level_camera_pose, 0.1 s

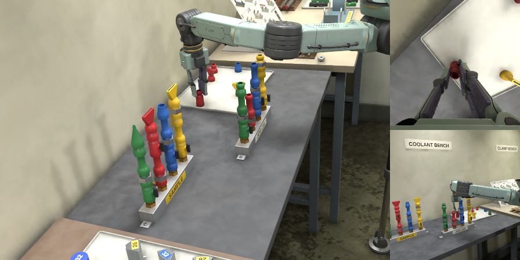R -67 673 1422, 0 100 0, 88 0 47, 21. Base. Camera 717, -6 50 86, 99 12 0
R483668605500600500588500547021 B500500500

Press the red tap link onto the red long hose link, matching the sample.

R483668605500600500588500547000
